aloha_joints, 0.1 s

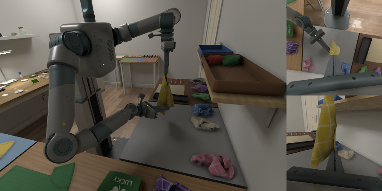R joints 18 44 -63 124 -18 -26 -125, 509 -36 905, 67 69 -26, 72 -69 0, 2. L joints 105 19 -95 113 -77 85 -70, 491 11 1129, 0 0 -100, -29 96 0, 1. Torso joints 793. Camera 591 -769 1377, -27 85 -46, 96 28 -5
[1.839, 0.331, -1.660, 1.975, -1.341, 1.475, -1.221, 0.01, 0.306, 0.769, -1.100, 2.163, -0.310, -0.450, -2.185, 0.01, 0.793]

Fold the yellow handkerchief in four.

[1.833, 0.337, -1.655, 1.983, -1.357, 1.466, -1.250, 0.00, 0.383, 0.835, -1.145, 2.135, -0.241, -0.324, -2.179, 0.01, 0.793]
